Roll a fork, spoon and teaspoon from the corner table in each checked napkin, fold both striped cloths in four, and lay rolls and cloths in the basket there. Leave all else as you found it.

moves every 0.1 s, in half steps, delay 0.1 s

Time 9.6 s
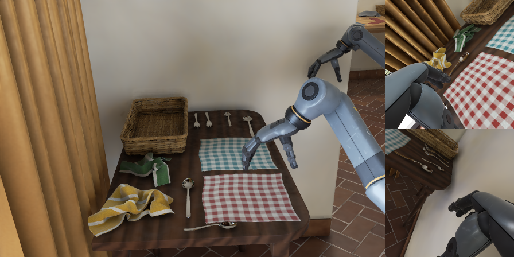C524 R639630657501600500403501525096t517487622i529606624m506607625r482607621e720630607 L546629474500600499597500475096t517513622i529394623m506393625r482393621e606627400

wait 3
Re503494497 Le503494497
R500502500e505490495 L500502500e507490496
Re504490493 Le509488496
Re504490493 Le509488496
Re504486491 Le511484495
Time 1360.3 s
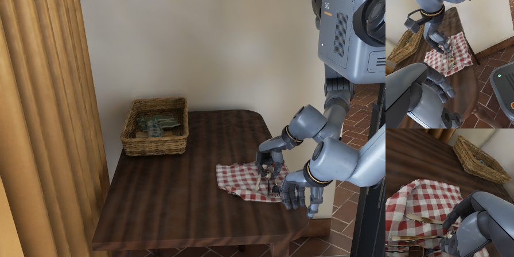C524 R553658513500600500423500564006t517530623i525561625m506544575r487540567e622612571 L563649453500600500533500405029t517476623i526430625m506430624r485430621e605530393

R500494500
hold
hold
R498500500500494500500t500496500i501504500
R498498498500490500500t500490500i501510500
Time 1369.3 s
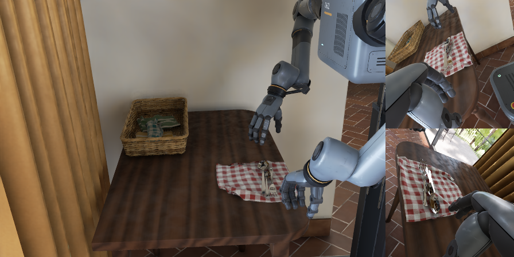C524 R561647558500600500430500428096t517488622i529606623m506605625r482605622e610556647 L563649453500600500533500405029t517476623i526430625m506430624r485430621e605530393

hold
hold
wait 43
R504500498500494500500t500511502i499493501m500497500r500497500 L503500512500502500500t500501500i500499500m500499500r500499500
R505500493500490500500t500516502i499488501m500492500r501492500 L506500521500504500500
R505500491500488500500t500518502i499486501m500489500r501488500 L507500525500506500500
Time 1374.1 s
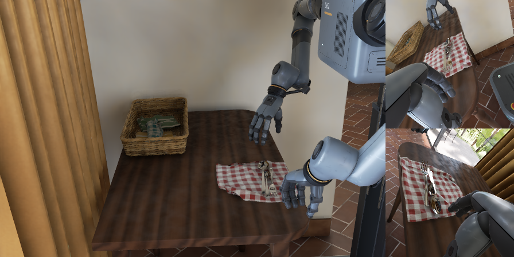C524 R562648558500600500432500426093t517493623i529601624m506605625r482605621e609556647 L563649455500600500532500405030t517476623i526430625m506430624r485430621e605531393

R505500491500486500500t500514501i499488500m500489500r501489500 L507500525500506500500
R505500491500488500500t500512500i499488500m500489500r501489500 L507500525500504500500
R505500491500488500500t500510500i499489500m500488500r501489500 L505500524500504500500
R507500491500488500500t500510500i499488500m500488500r501489500 L507500523500506500500
R507502489500488500500t500509500i499488500m500488500r501488500 L505500524500506500500
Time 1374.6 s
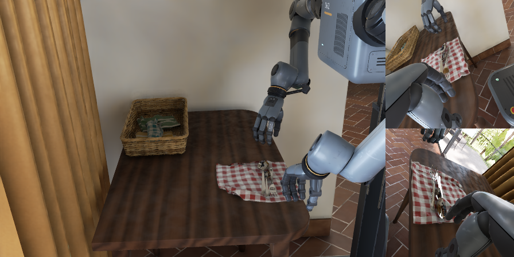C524 R563648555500600500442500419052t517515624i527581625m506586625r484586621e606556647 L565649461500600500527500404031t517477623i526430625m506429624r485429621e602533393

R505502489500488500500t500508500i500495500m500488500r501488500 L505500526500504498500
R505500489500488498500t500502500i500495500m500489500r501490500 L505500526500504498500
R505500487500486500500t500502500m500494500 L505500526500506500500
R507502487500486500500t500501499m500499499r500497500 L507500523500506500500
R507502487500488500500t501508498i500495499m500499499 L507498523500504500500
